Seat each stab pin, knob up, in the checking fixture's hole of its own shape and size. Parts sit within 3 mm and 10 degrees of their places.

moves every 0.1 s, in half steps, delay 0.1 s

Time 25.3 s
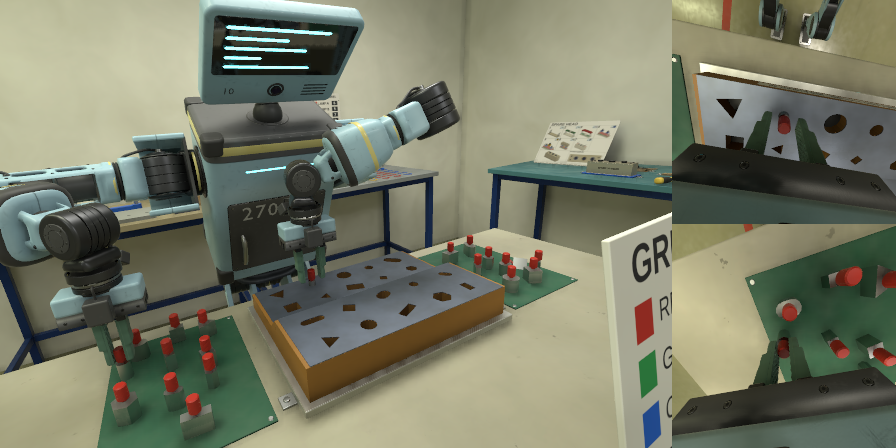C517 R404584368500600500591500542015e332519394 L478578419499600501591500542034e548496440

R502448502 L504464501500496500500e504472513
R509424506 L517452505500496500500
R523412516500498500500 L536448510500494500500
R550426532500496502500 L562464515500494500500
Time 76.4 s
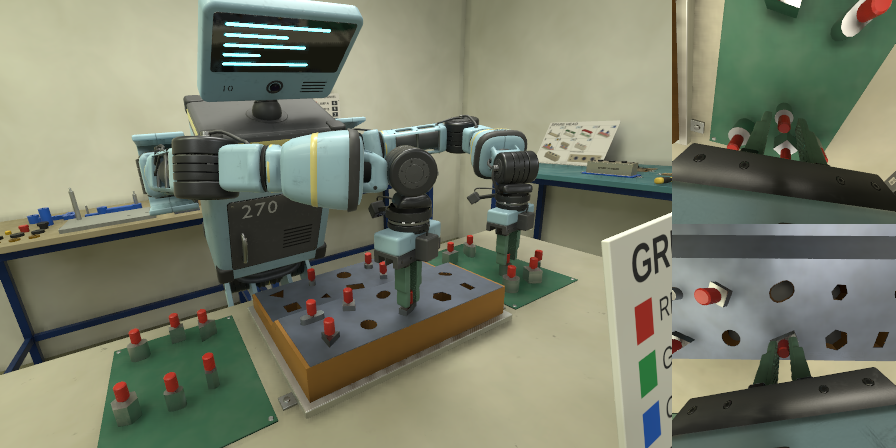C517 R522572376499600499575502566015e446512384 L591583434500600500583500556034e590513510

R500500500
hold
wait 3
R500500500500500500519 L500500500500500500477
hold
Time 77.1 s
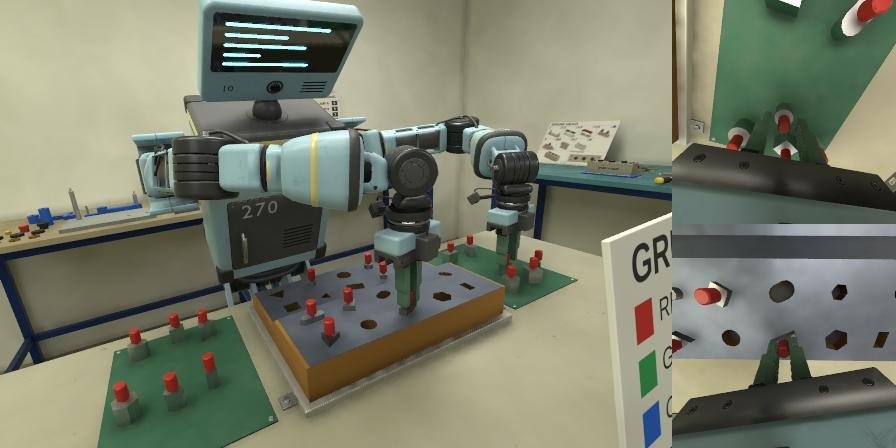C517 R522572376499600499575502566016e447512384 L592584434500600500583500556032e590513510

hold
hold
R500496500 L500490500
R500486500500502500500 L500470500
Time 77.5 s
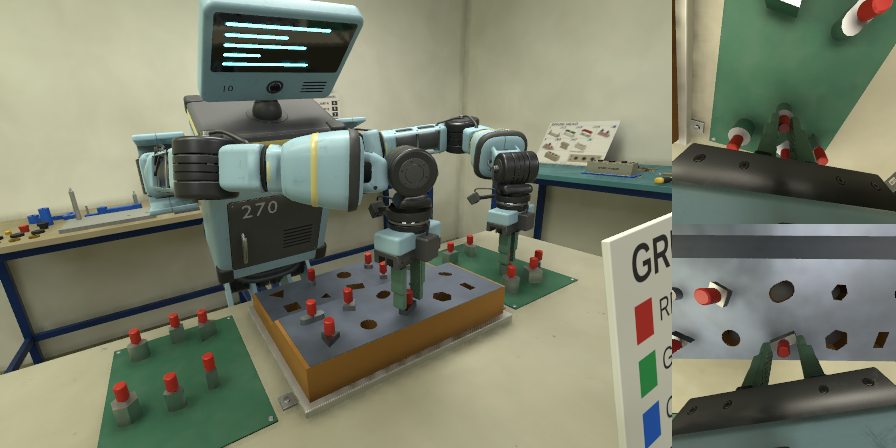C517 R522572377499600499575502566034e446512384 L591583434500600500583500556015e590513510

R494468499500506500500 L495442497
R485446497500508500500 L486416490500502500500
R473436495500510500500 L470410477500504500500
R454440490500510500500 L451428462500506500500
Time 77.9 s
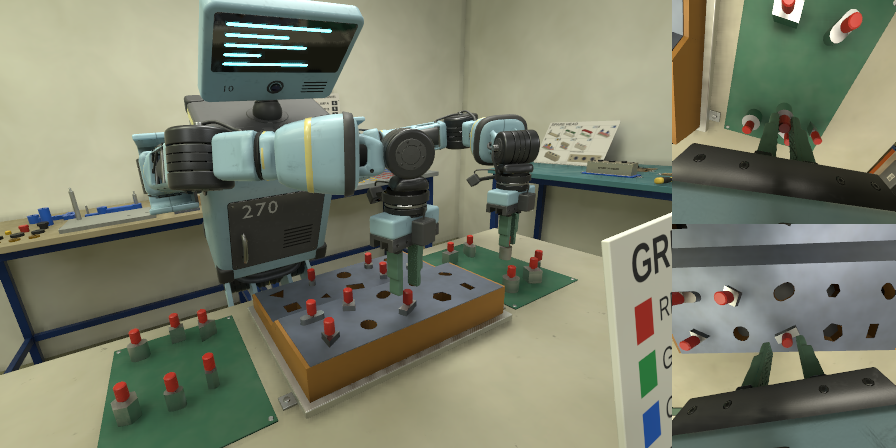C517 R520563376499600499578502563034e445508383 L590570433500600500584500555015e590511511

R438460485502510500500 L434454449e494470444
R428482482502510500500 L422472441500504500500e490468433
R422498481500510500500 L415482434500504500500e487472425
R420512482500510500500 L415488436500504500500e482476420
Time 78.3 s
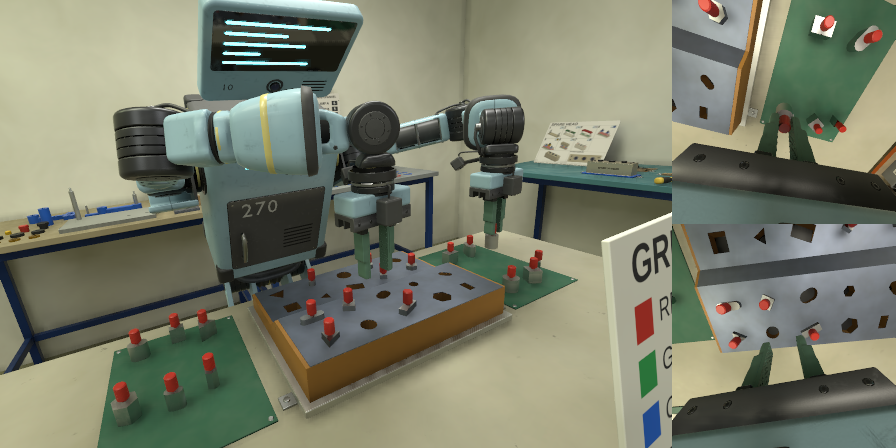C517 R507557373499600499582501557034e432502377 L575561422500600500585500552015e589504500

R422512481500510500500 L415482434498506500500
R422516483500510500500 L415484436
R422518483500510500500 L415486436500504500500
R422518481500510502500e422502485 L415486434500504500500
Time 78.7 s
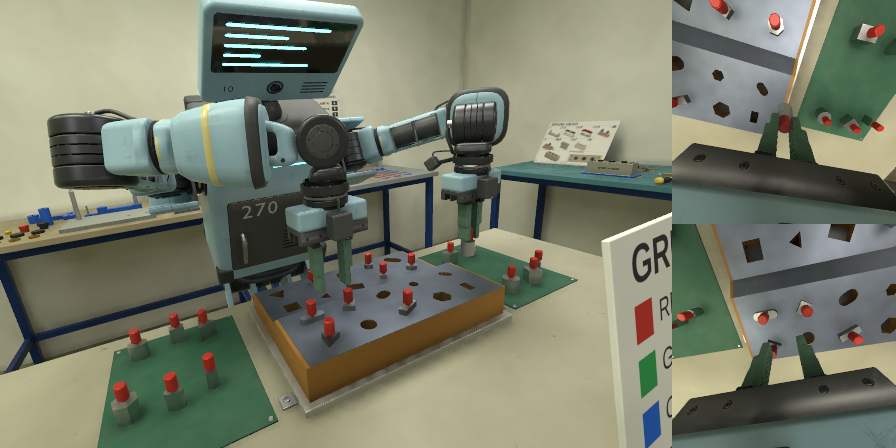C517 R490560370500600499586501551034e415502370 L556558408500600500587500549015e584500483

R422518481502510502500e423504489 L415486436500504500500
R422516481502510500500e424504493 L415486436500506500500
R422518481500510500500 L415486436
R422520481500510500500 L415486434498504500500
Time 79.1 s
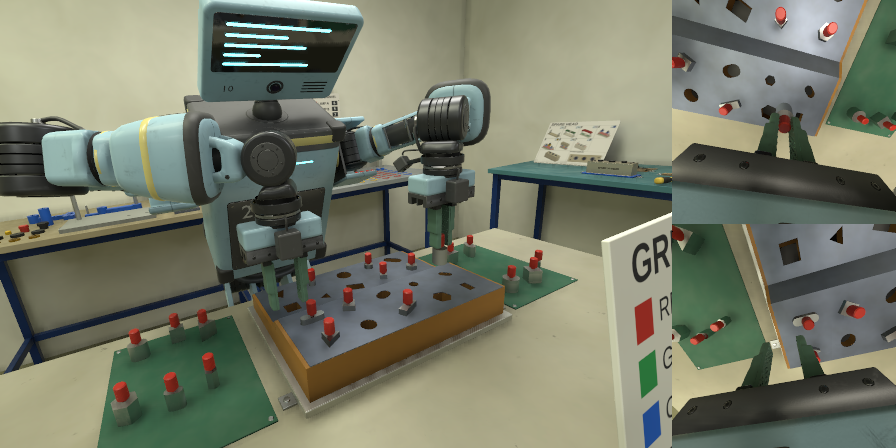C517 R473563366500600500590500544034e398503368 L538555394500600501589500546015e575496465

R422524483500510500500 L415492436498504500500
R424522483500510500500 L415492436498506500500e428496427
R428524484500510500500 L415502436e423500430
R430526484500510500500 L417514435500504500500e419508435
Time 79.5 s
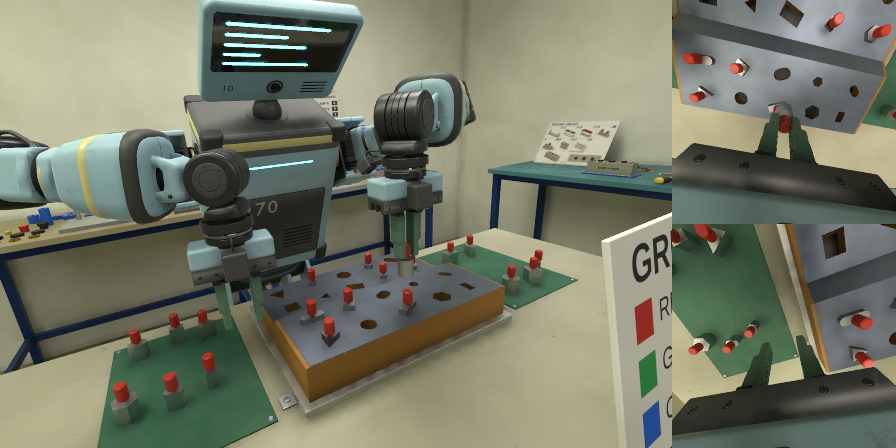C517 R456568362500600500593500537034e381507368 L519553380500600500590500543015e561495449

R439526487500510500500 L427528444500504500500
R453528488500510502500 L446544459498506500500
R470528493500510502500 L467550473
R485520497500508500500 L485538486
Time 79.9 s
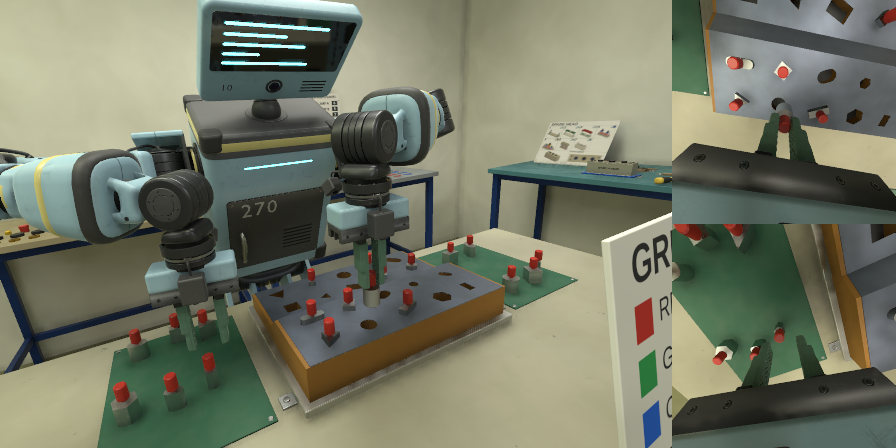C517 R444574359500600500595500530034e369510371 L505561370500600500592500540015e545499437

R494512499 L497524496
R498506500
hold
hold
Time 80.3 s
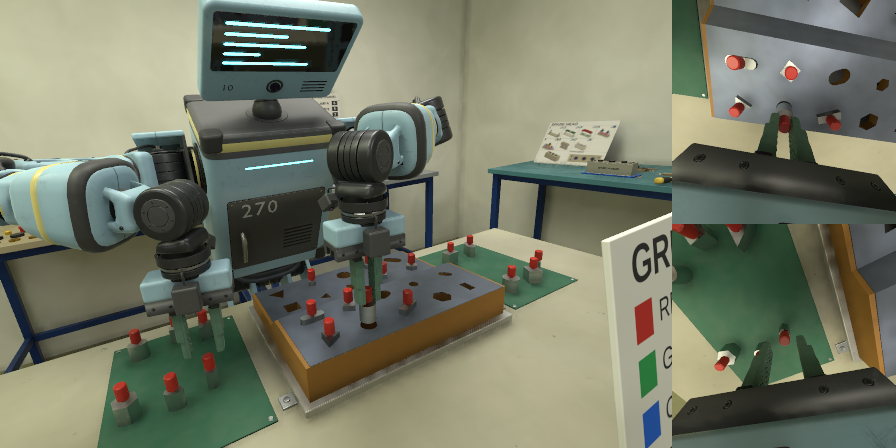C517 R443577359500600500596500527034e367511371 L504565369500600500592500540015e543503435

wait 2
L500500500
R500504500 L500504498
R502508500 L502508498
R502512500 L500510500
R500512500 L500510500
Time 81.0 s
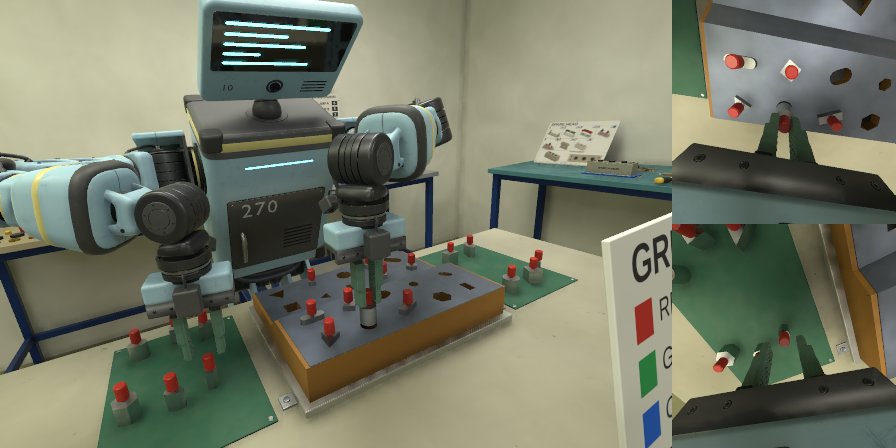C517 R443578359500600500596500527034e367512371 L504566368500600500592500540015e543503435

R500512500 L500512500
R500510500 L500512500
R500510500 L500512500
R500510500 L500510500
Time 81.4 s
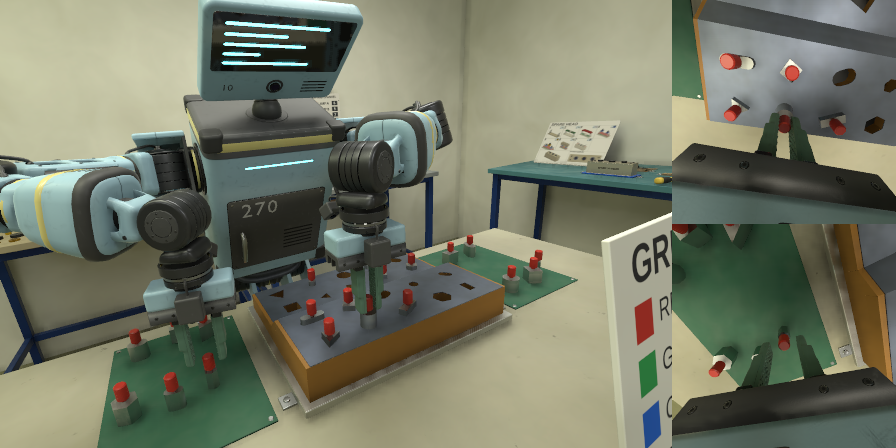C517 R443580359500600500596500528034e368513371 L504569368500600500592500540015e544505435

R500512500 L500510500
R500512500 L500510500
R500510500 L500510500
R500510500e502494500 L500510500
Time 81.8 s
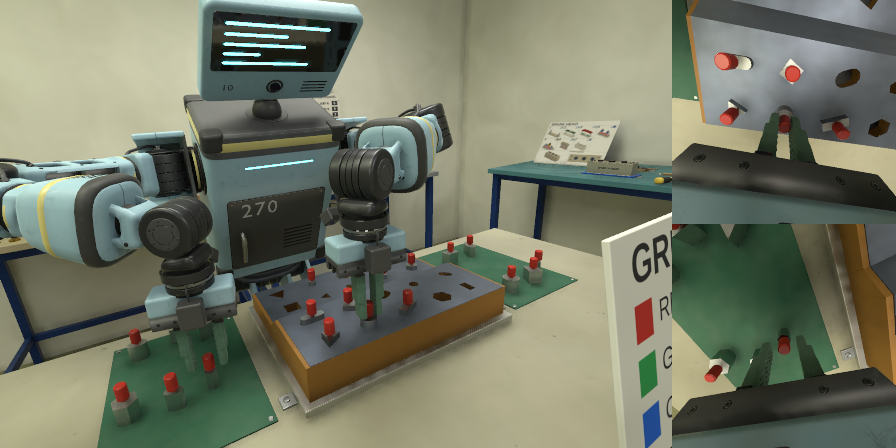C517 R443583359500600500596500528034e368514371 L504571368500600500592500540015e544506435

R500508500e502496500 L500508500
hold
hold
hold
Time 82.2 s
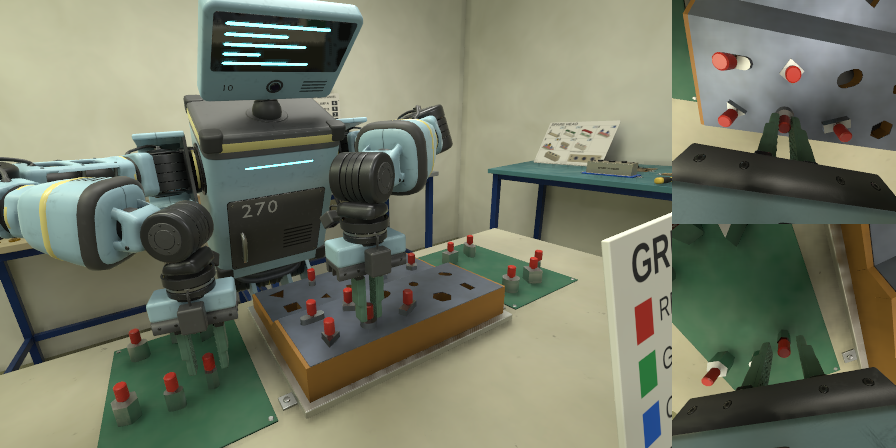C517 R443584359500600500596500528034e368514371 L504572368500600500592500540015e544507434

L500500500
hold
hold
hold
R500500500500500500477 L500500500500500500519
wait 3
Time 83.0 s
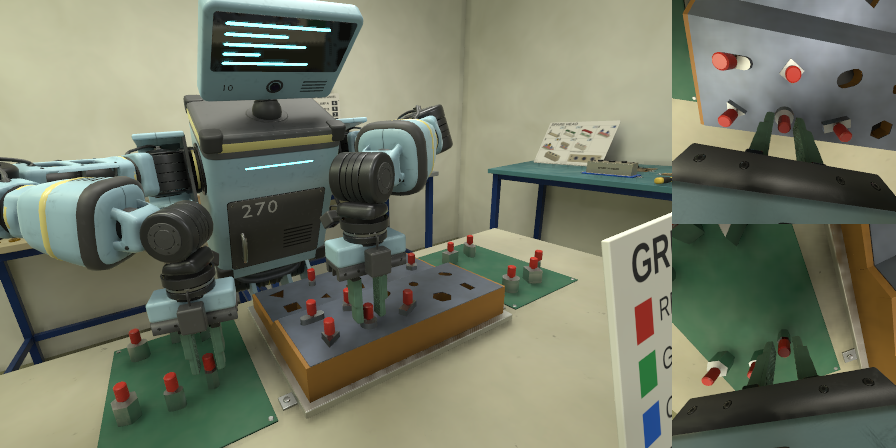C517 R443584359500600500596500528017e368514371 L504572368500600500592500540034e544507434

hold
hold
R500494500 L500496500
R500476502 L500478500
R505454503 L505458505
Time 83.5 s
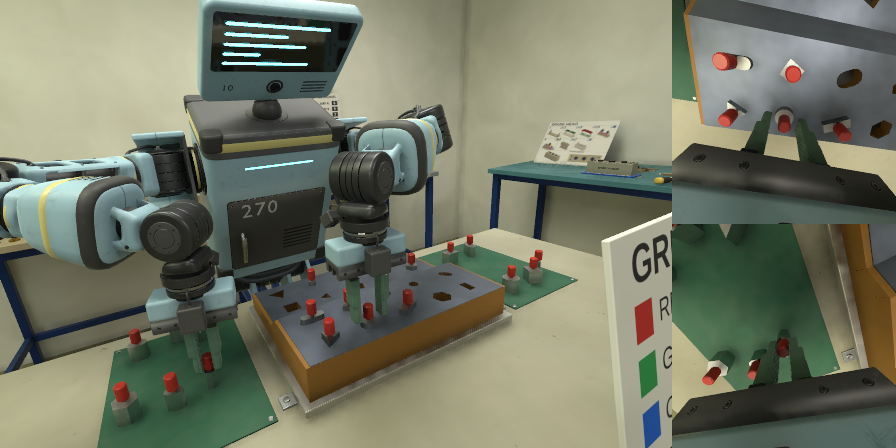C517 R443583359500600500596500528015e368514371 L504571368500600500592500540034e544506434

R511426506500496500500 L525448516
R522408510500490500500 L552454529
R540406517500488500500e532454496 L577472543
R556416527500488502500e549456491 L591494553
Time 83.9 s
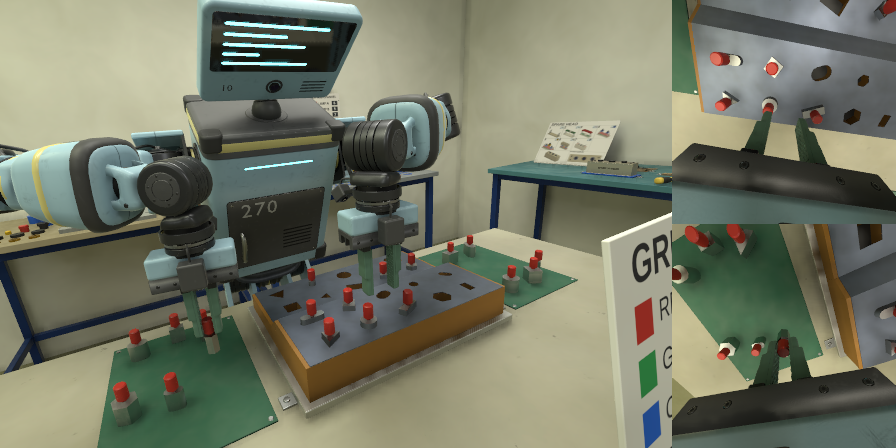C517 R446567361500600500595500532015e369508371 L512561373500600499592500540034e549501439

R571434532500488502500 L597506556500498500500
R582452538502488500500e578468492 L595512556
R589470541500488500500e588472494 L596514558
R593484544500488500500e593480498 L596512558502500500500
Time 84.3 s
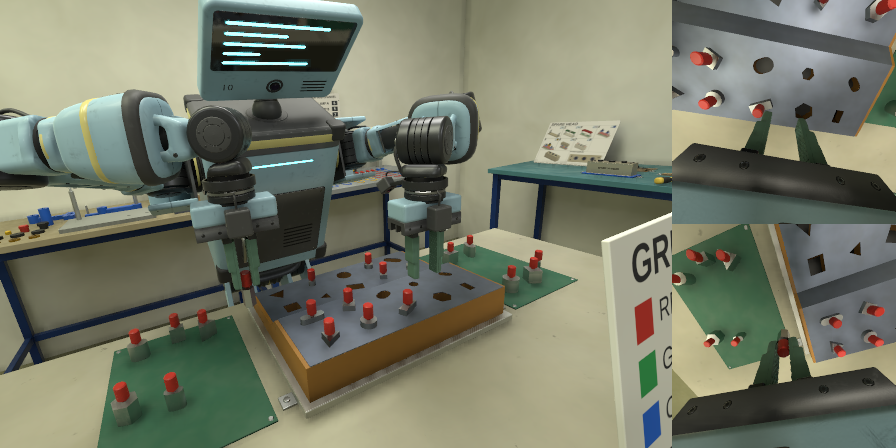C517 R462553368500600500592500540015e383500369 L532563384500600499591501541034e565501452

R596496546500488500500 L595512556e553506572
R597502544500488498500 L595512554e547504573
R597506544500488498500 L595514556e544508575
R596508546500488498500 L596514558e539510572
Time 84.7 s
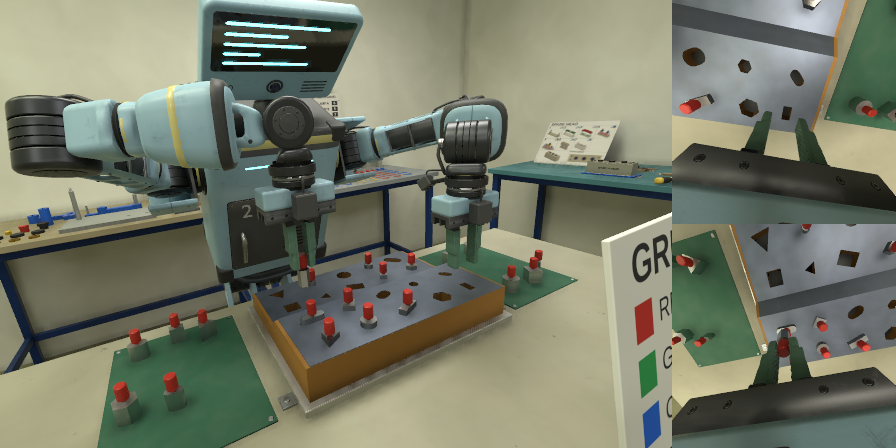C517 R483553377500600500588500548015e404497370 L553565396500600500591500541034e578502468

R596506546500488498500 L595512556500498500500
R595508544500488500500 L595512556
R595510544500488500500 L595514556
R593512544500488500500 L595516556
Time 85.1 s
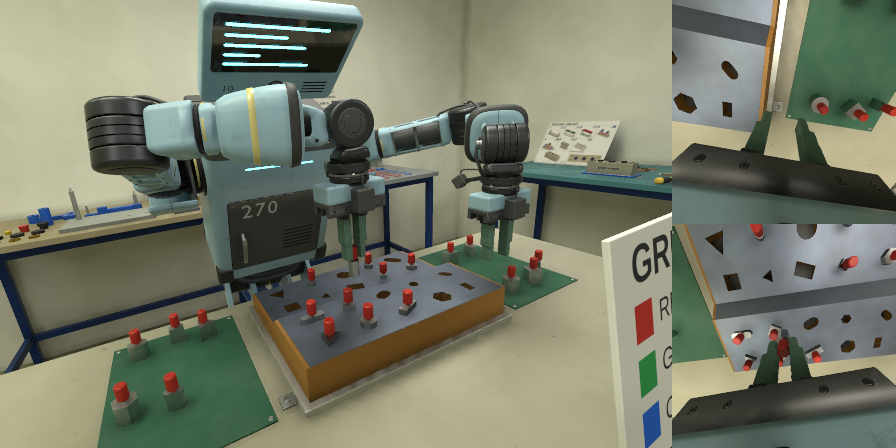C517 R504555387499600500583501556015e425498375 L574568409500600499591501541034e585505484

R593516542500488498500 L593518557e514510558
R591524541500488498500 L591518555
R575530535500488498500 L581520546
R556536527500490498500 L566524539502498500500
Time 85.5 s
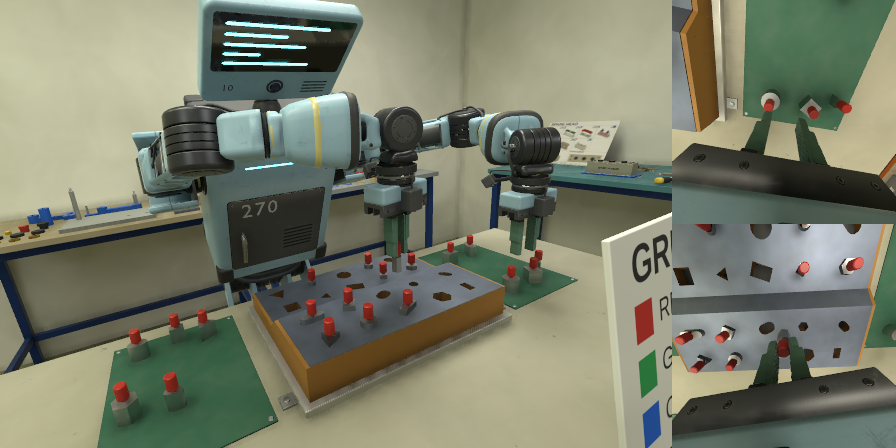C517 R523559396499600500578501563015e445502385 L594572420500600499591500541034e589508496

R533532512500494498500 L543520527
R515524505500496500500 L523516514
R504512501 L509510505
hold
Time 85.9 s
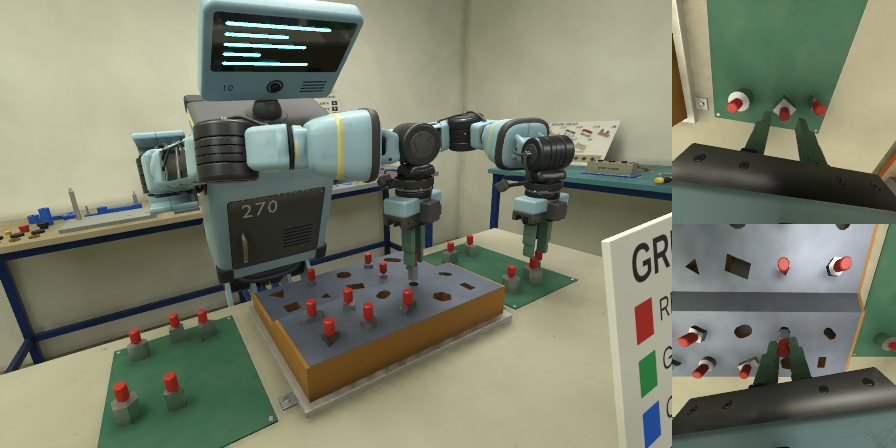C517 R530565399500600500575500567015e453507391 L602576425500600500591500542034e590511501

hold
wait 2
R500500500
R500504500 L500504500
R502508498498502502500 L500508500
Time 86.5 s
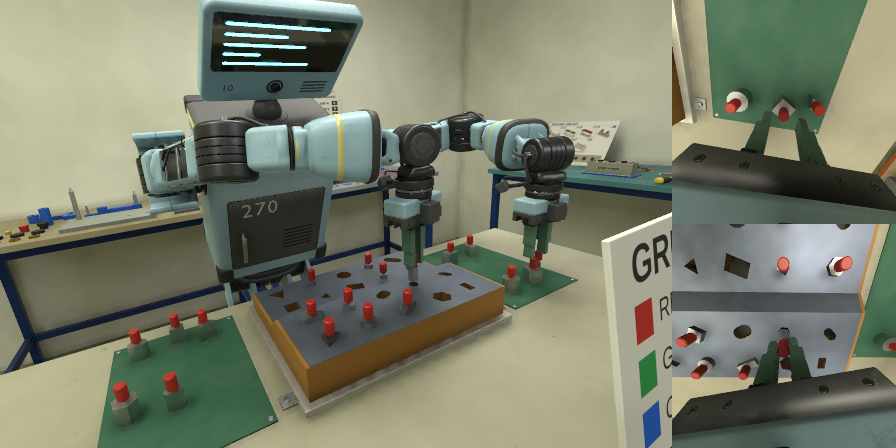C517 R530565399500600500575500567015e453507391 L602576425500600500591500542034e590511501

R502510498 L500510500
R500510500 L500510500
R500512500 L500512500
R500512500 L500512498
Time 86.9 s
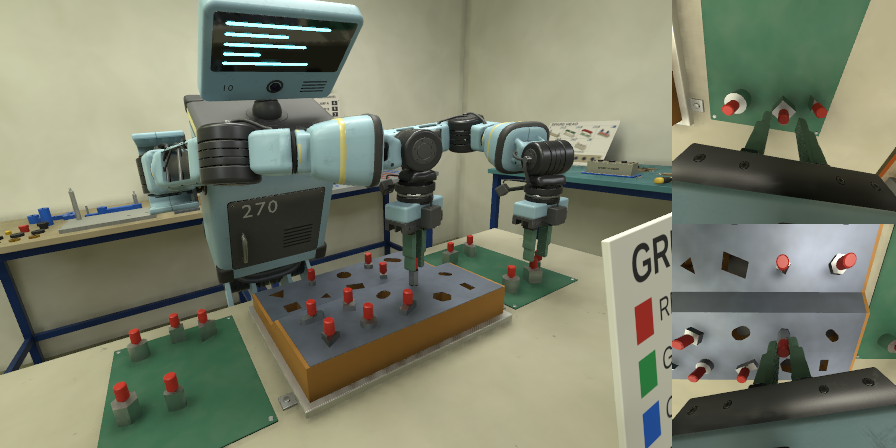C517 R530567399499600499575502566015e454508391 L602579425500600500591500542034e590512501

R500510500 L500510500
R500510500 L500510500
R500510500 L500510500
R500512500 L500512500
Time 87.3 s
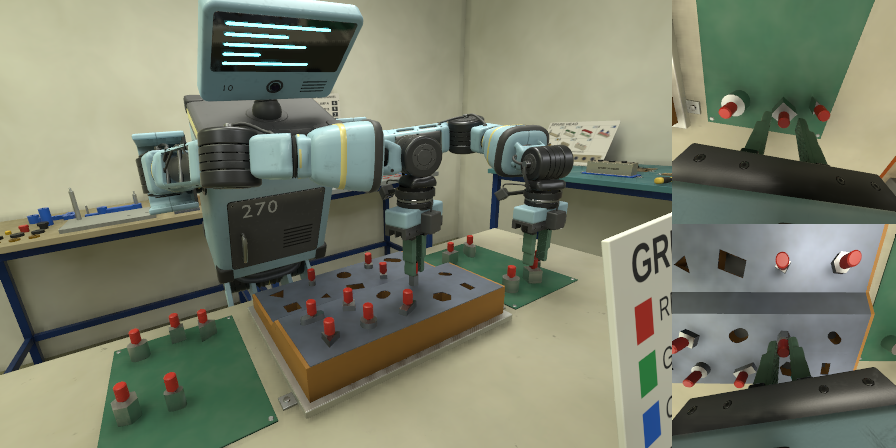C517 R530570399499600499575501566015e454509391 L602581425500600500591500542034e590513501

R500512500 L500512500
R500512500 L500510500
R500508500 L500508500
R500504500
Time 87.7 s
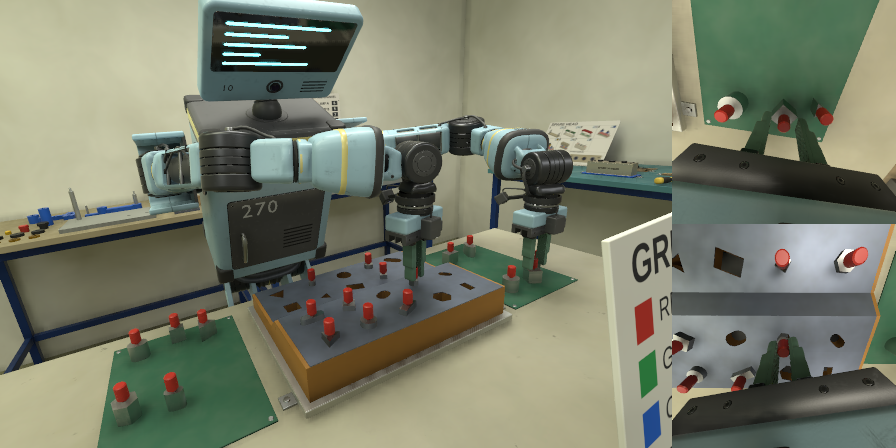C517 R530572399499600499575502566015e454511391 L602583425500600500591500542034e590514500

hold
hold
R500500500
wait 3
R500500500500500500519 L500500500500500500477
hold
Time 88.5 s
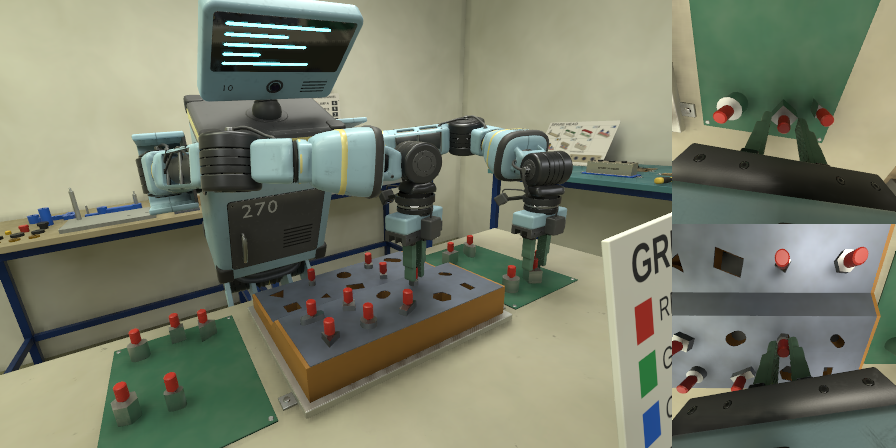C517 R530572399499600499575502566015e454511391 L602584425500600500591500542034e590514500

hold
L500500500
R500496500 L500494500
R500480500500502500500 L500474500
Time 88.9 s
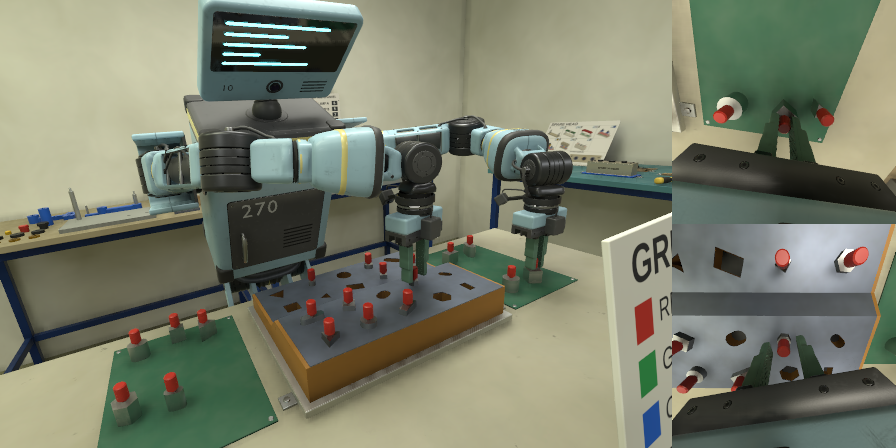C517 R530572399499600499575502566034e454511391 L602584425500600500591500542015e590514500

R494464499500504500500 L498448498
R479452498500506500500 L489420498500496500500
R458452493500508500500 L473412495500490500500
R431466488500508500500 L443422486500488500500
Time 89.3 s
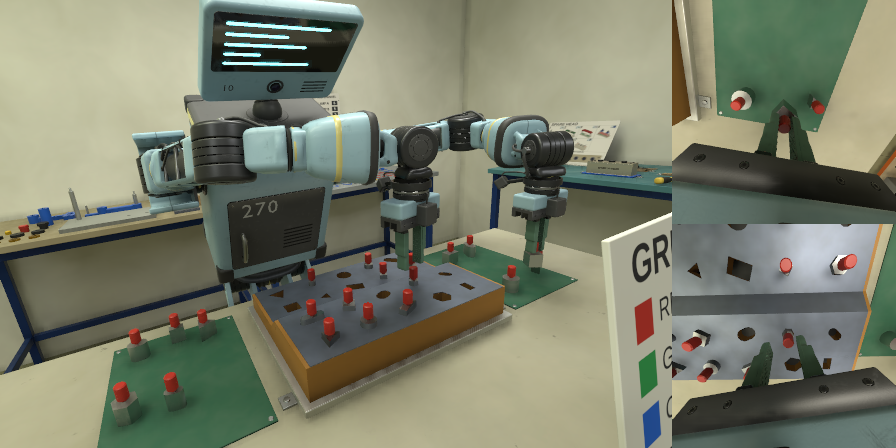C517 R527564398499600499577501563034e452507390 L601571425500600500590500544015e590511501

R412484485500508500500 L417448480500490500500e496472489
R404498485500508500500 L403472479500490500500
R402506485500510500500 L398488477500488500500
R402514485502510502500 L397500478500488500500
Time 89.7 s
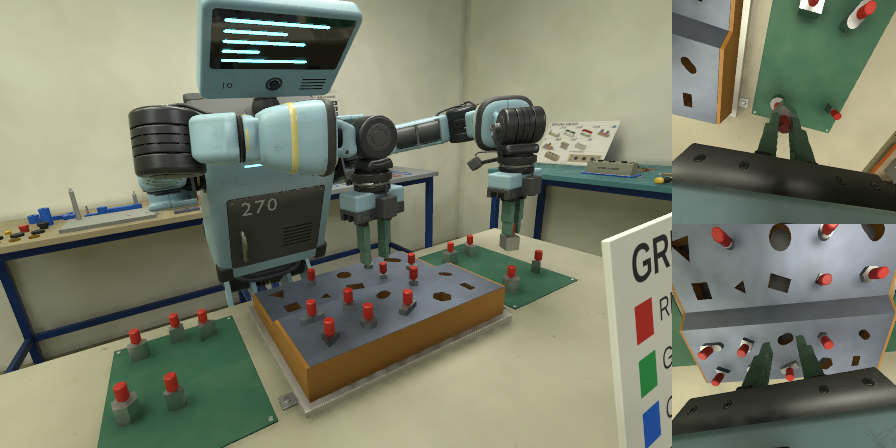C517 R508561395500600499581501558034e436501379 L583561421500600500586500551015e589505499

R403510483502508502500 L396498476500490500500
R402510483500508500500e450504480 L394500476500490500500e487480451
R402512483500508500500e408498476 L394500476500488502500e482476444
R402510485502508500500 L397498478500488500500
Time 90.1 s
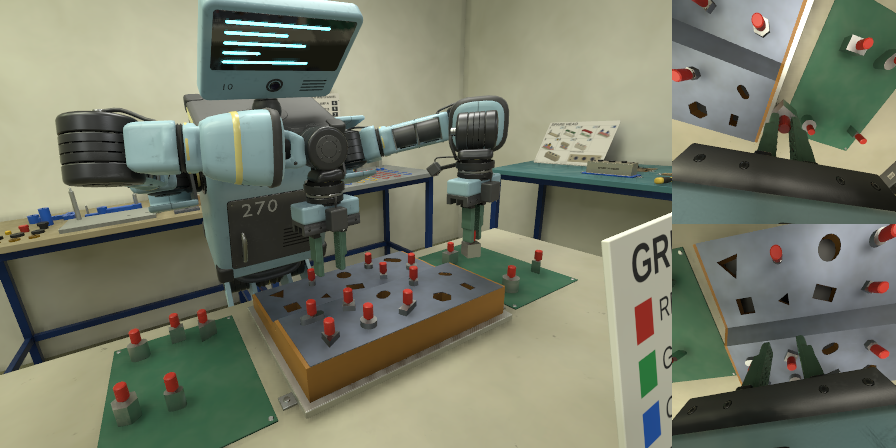C517 R488564392499600499585502553034e417502371 L560562416501600500581500558015e587503491

R404508485500508500500 L396496476500488500500
R404512485500510502500 L396500476500488500500
R403512483500510502500 L396500476500490500500e468484433
R403510483500508500500 L396500476498490500500e461482432
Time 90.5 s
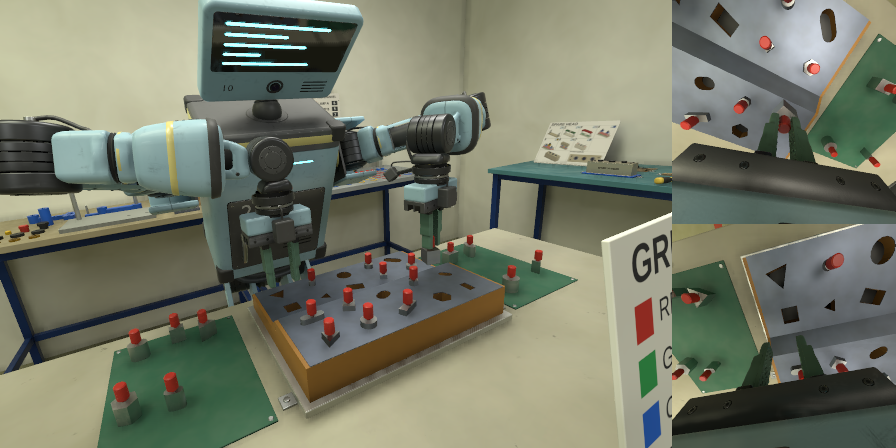C517 R467566389499600500588501547034e396503368 L538562411501600500576499566015e582500477

R404510485500508500500 L396500476498488502500e455482431
R404512487500508502500 L397500478500488502500
R404510485500508500500e395510529 L396498476500490500500
R402510485500508500500 L394500476500490500500
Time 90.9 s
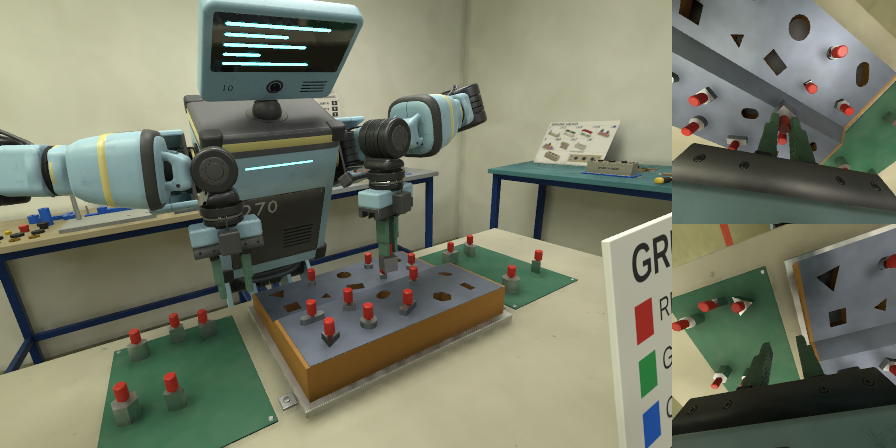C517 R446568386500600500591500542034e374505370 L515562406500600500570500572015e572496462

R404510485500508502500 L395500478500488500500
R402512485500508502500 L395504478500488500500
R404514485500510500500 L397506478498490500500
R404516485500510500500 L396510476498490500500e419500443
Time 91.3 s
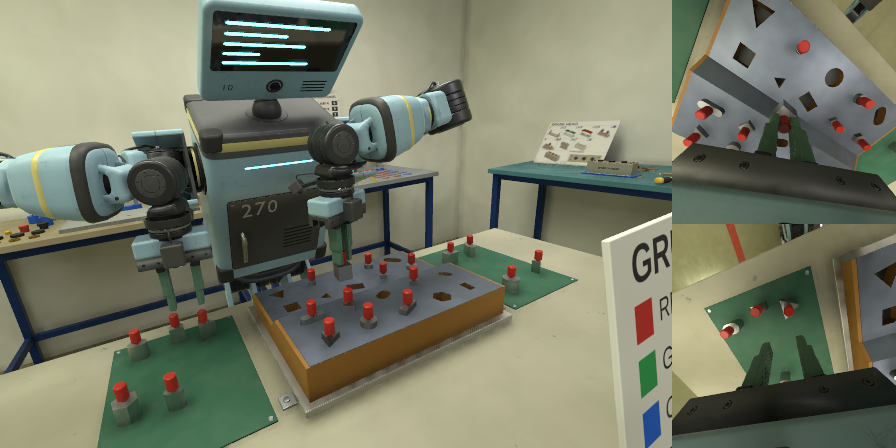C517 R425570383500600500593500536034e351510380 L492563402500600501564499577015e557495447

R410516486500508500500 L402516477498488500500e420500451
R425518487500508502500 L420524482500488500500e432508461
R441520490500508502500 L439530488500490500500e446516469
R464518494500506500500 L464528492e468516481
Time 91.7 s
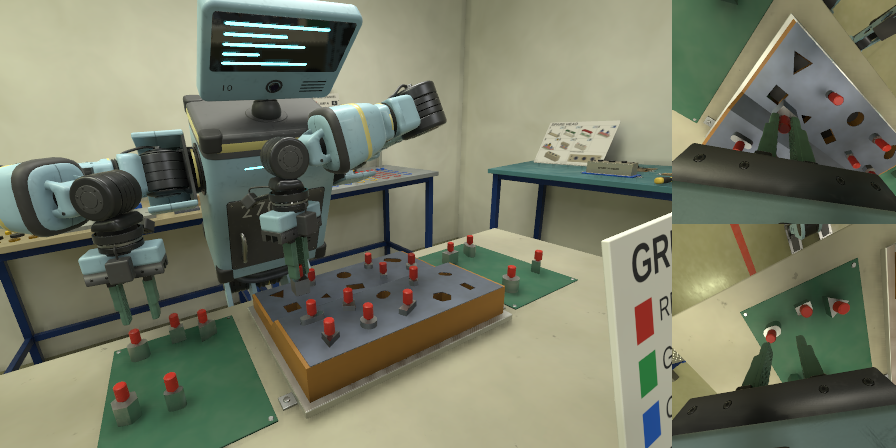C517 R407574380500600500595500530034e333516394 L473567398501600501557499582015e540496436

R481514497498504500500 L485520497498498502500e488510492
L498512498
hold
hold
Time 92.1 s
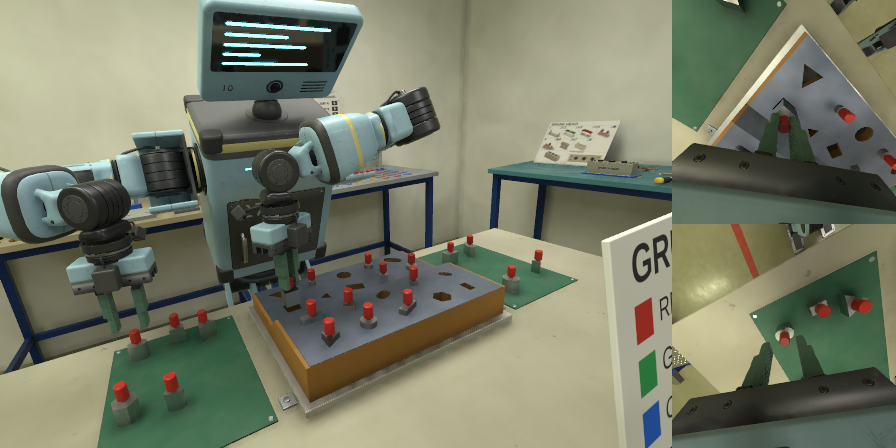C517 R403577379500600500596500528034e329518399 L469571397500600500555500583015e536498433

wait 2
L500500500
R500504500 L502504500
R502508500 L502506500
R502510500 L500508500
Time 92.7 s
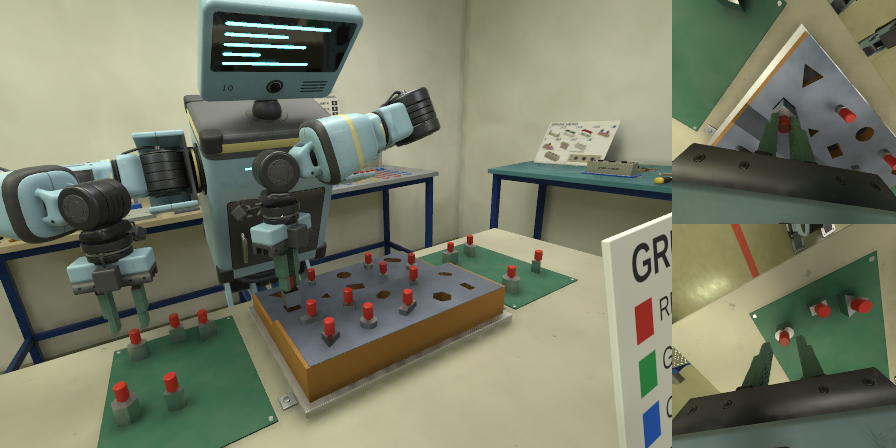C517 R403577379500600500596500528034e329518399 L470571397500600500555500583015e536499433

R500510500 L500510500
R500510500 L500512500
R500510500 L500510500
R500510500 L500510500
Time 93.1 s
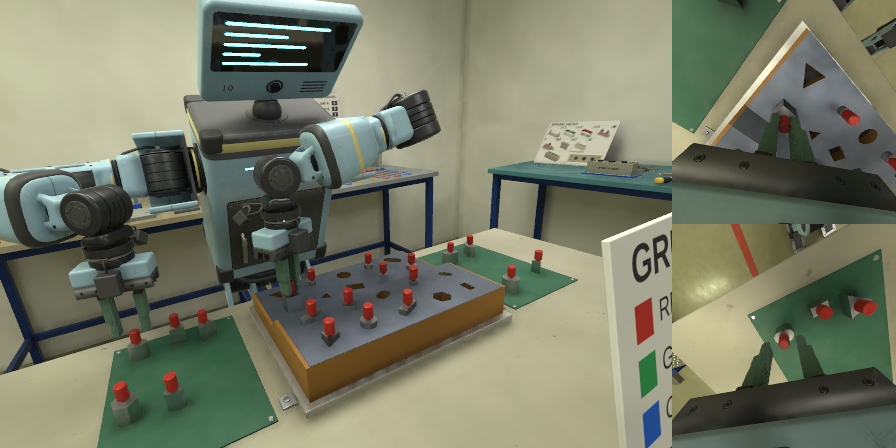C517 R403579379500600500596500528034e329519399 L470574397500600500555500583015e536500433

R500510500 L500510500
R500510500 L500510500
R500510500 L500510500
R500510500 L500512500
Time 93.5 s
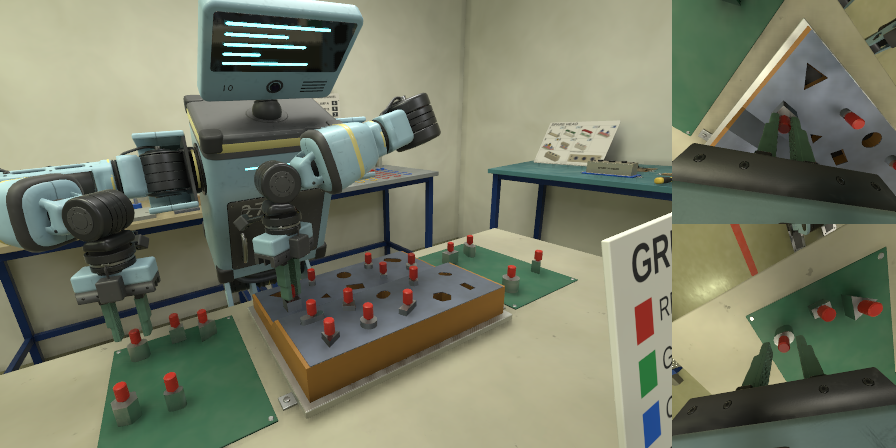C517 R403581379500600500596500528034e329519399 L470576397500600500555500583015e536501432

R500510500 L500512500
R500510500 L500508500
L500504500
hold
